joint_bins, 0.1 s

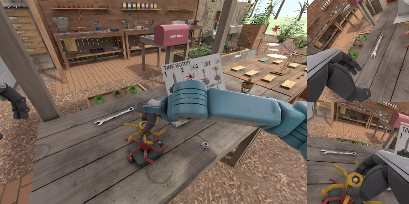R joints 91 29 -75 120 50 -81 97, 492 4 145, 1 41 -91, 100 0 1, 32, tips 16 24 124, 21 70 125, 4 71 125. L joints 125 77 -75 134 90 -94 57, 401 297 262, 0 0 -100, -100 0 0, 49, tips 15 -15 124, 21 -78 125, 4 -79 125. Torso joints 250. Base. Head -4 35. Camera 180 -5 461, 82 -5 -57, -6 -100 0

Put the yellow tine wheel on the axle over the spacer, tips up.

128 128 128 128 128 128 128 45 128 128 128 128 128 128 128 128 128 128 128 128 128 128 128 128 129 128 128 128 128 128 128 128 128 128 128 128 128 128 128 128
